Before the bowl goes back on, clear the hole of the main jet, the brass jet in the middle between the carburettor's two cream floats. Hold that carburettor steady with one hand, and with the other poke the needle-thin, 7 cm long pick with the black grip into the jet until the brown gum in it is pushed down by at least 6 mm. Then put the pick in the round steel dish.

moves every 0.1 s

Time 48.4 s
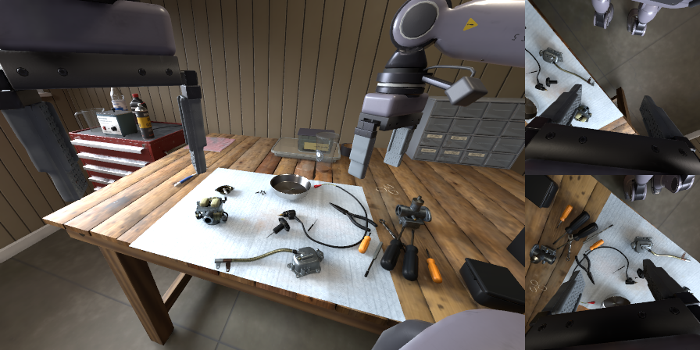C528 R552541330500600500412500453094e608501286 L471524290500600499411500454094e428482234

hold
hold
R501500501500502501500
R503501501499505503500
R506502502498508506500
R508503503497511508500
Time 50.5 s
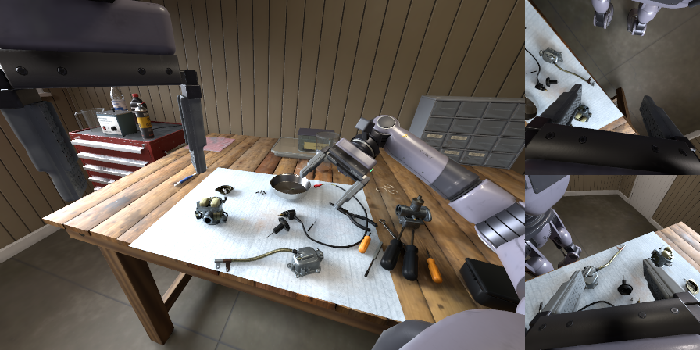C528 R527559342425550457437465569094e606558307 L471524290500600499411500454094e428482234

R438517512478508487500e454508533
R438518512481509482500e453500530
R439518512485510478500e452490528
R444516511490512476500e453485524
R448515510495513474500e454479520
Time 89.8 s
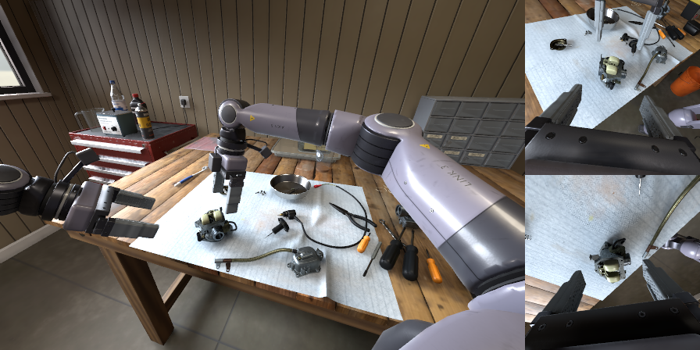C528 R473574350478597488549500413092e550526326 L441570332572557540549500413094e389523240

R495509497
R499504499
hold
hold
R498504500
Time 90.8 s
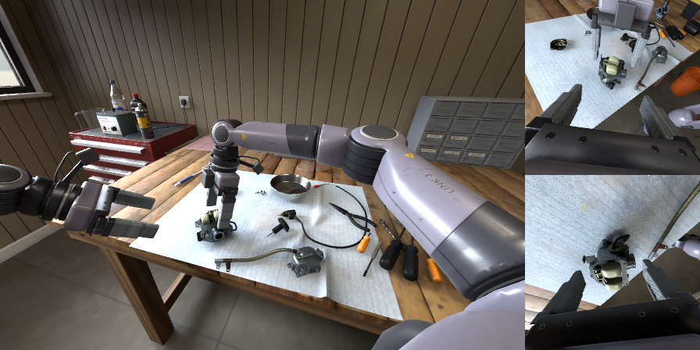C528 R469584348478597487550500413092e546531326 L441570332571557540549500413094e389523240

R494524497
R495521498
R497515498
R498509498
hold
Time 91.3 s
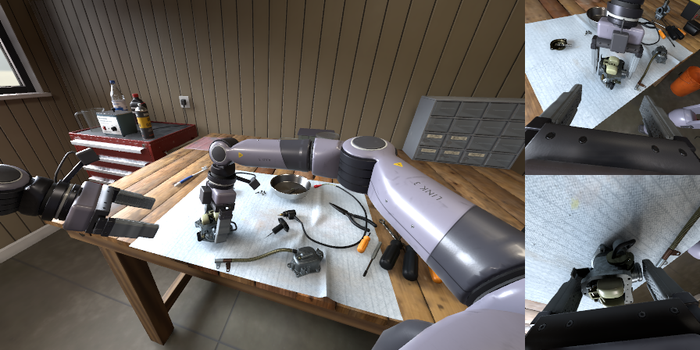C528 R466594347478597487550500413092e545536327 L441570332571557540549500413094e389523240

hold
R500500501500500500460
R500500500500500500460
R500500500500500500460
hold
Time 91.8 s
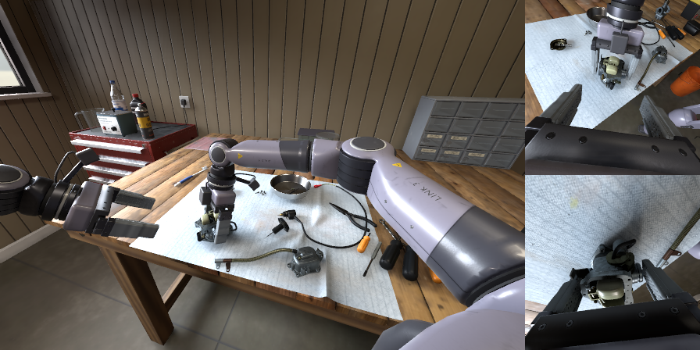C528 R466594347478597487550500413081e545536327 L441570332572557540549500413094e389523240

R500500500500500500460
R500500500500500500490
R500499500500500500490
R500496500500500500490
R500492500
R500486500
R500482500
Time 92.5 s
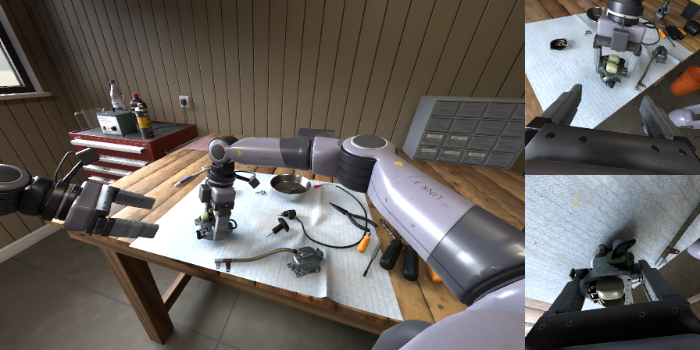C528 R466591347478597487550500413081e545535326 L441570332572557540549500413094e389523240

R500482500
R500487500
R500493500
R500497500
hold
hold
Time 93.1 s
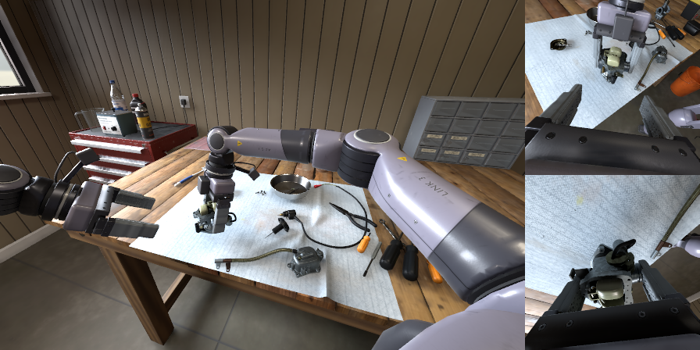C528 R466586347478597487550500413081e545532326 L441570332572557540549500413094e389523240

R499499503500503501500
R498499506500508500500
R496499511500514500500
R494498515501519500500
R493498519501523500500
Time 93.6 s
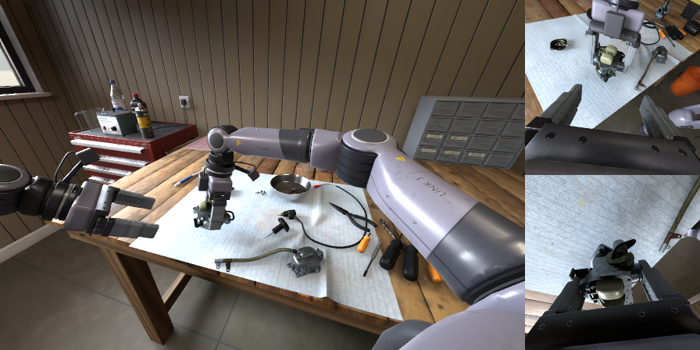C528 R465586351476597491533500406081e543532326 L441570332572557540549500413094e389523240

R492499520501524500500
R492501519500522500500
R493504518500519501500
R495510515500513501500
R496514512500507500500
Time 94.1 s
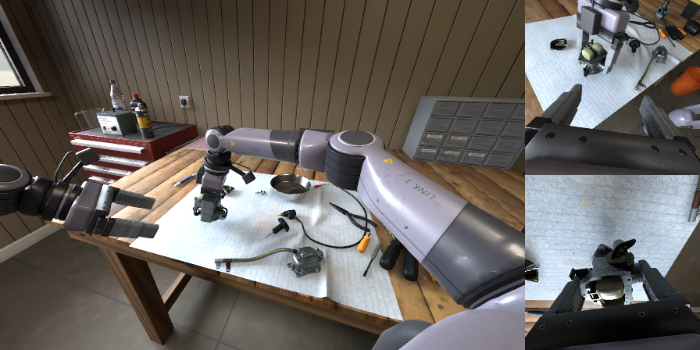C528 R461588361474597500498500400081e538533325 L441570332571557540549500413094e389523240

R497513507
R499510504
R500506501
R500504500500500500513
hold
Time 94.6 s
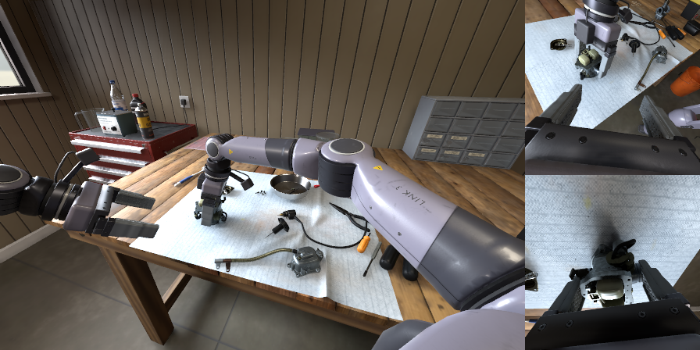C528 R460593363474597501496500400081e535536325 L441570332571557540549500413094e389523240

hold
hold
hold
hold
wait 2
R502493500
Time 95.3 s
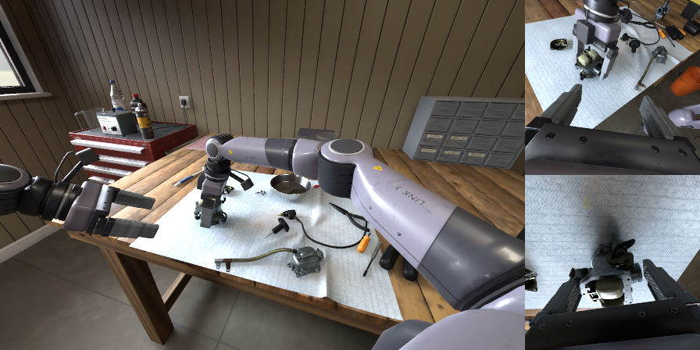C528 R460594363474597501496500400094e535536325 L441570332572557540549500413094e389523240

R504483500
R508468500
R511457500
R514449500
R515447499
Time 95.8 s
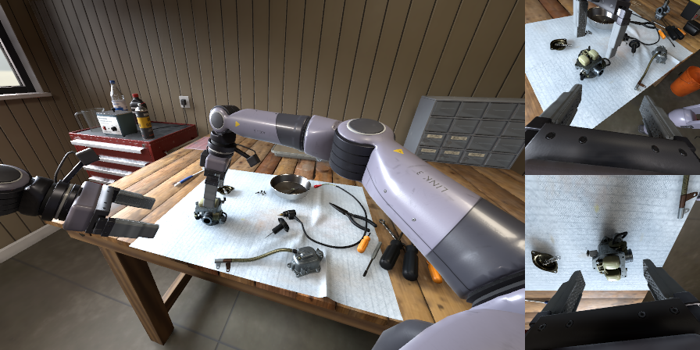C528 R465574363474597501496500400094e540528324 L441570332572557540549500413094e389523240

R512456499500500500500
R509467500
R504484500
R501494500
hold
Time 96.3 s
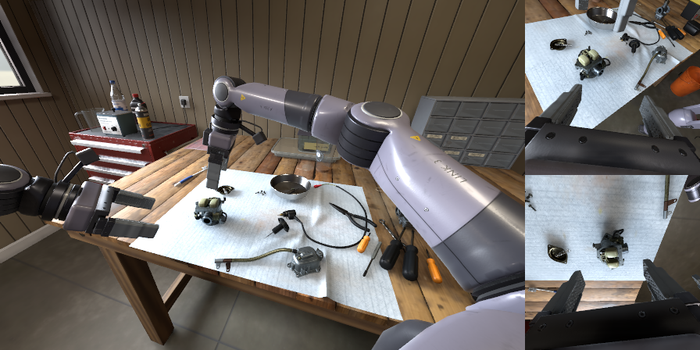C528 R469562363474597501496500400094e542521323 L441570332572557540549500413094e389523240

hold
hold
hold
hold
hold
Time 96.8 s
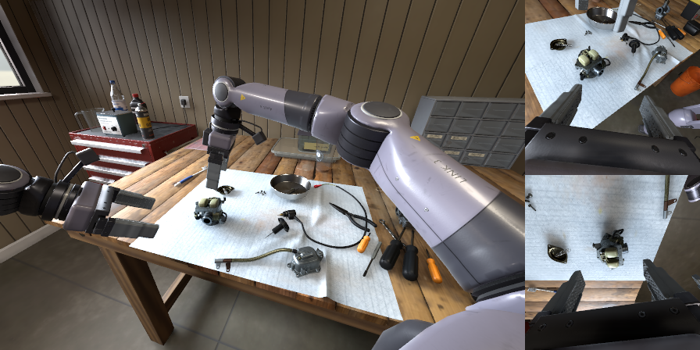C528 R468562363474597501496500400094e542521323 L441570332572557540549500413094e389523240

hold
hold
hold
hold
hold
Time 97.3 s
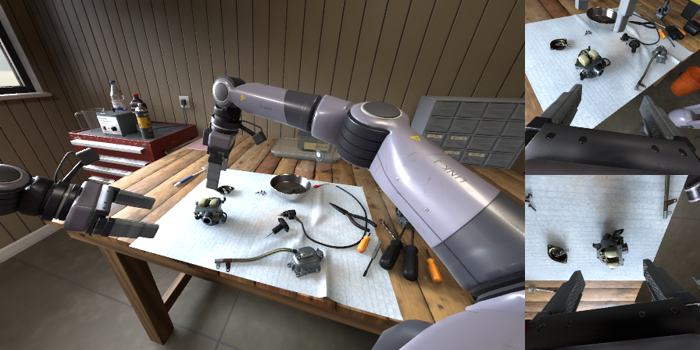C528 R468562363474597501496500400094e542521323 L441570332572557540549500413094e389523240

done
